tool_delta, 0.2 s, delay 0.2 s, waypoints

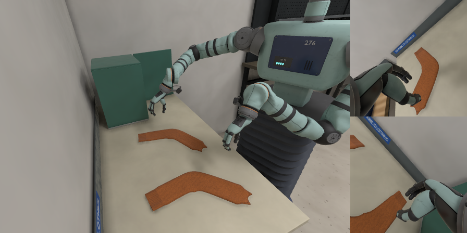R -106 430 771, 2 100 1, -92 2 -40, 38, tips 13 14 105, 18 65 106, 3 65 105. L 194 420 488, 0 100 0, 77 0 64, 40, tips 13 -13 105, 18 -66 106, 4 -65 105. Base. Camera 590, -2 51 86, 100 4 0

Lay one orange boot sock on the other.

R485588479499500511493t500502500i500497500m500496500 L500500500500500500491t500493499i500505500m500502500 B500500500
